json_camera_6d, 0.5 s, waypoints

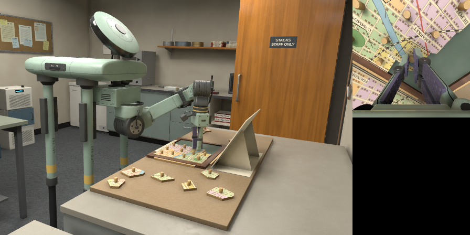R 94 122 1214, -4 98 20, -27 -21 94, 8. Base. Camera 403, 4 -98 -20
{"arm": {"position": [0.094, 0.122, 1.214], "rotation": [-0.961, 0.013, -0.275, -0.272, -0.206, 0.940], "gripper": 0.008}, "base": [0.000, 0.000, 0.000]}

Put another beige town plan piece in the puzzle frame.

{"arm": {"position": [0.094, 0.122, 1.215], "rotation": [-0.961, 0.013, -0.275, -0.272, -0.206, 0.940], "gripper": 0.019}, "base": [0.000, 0.000, 0.000]}
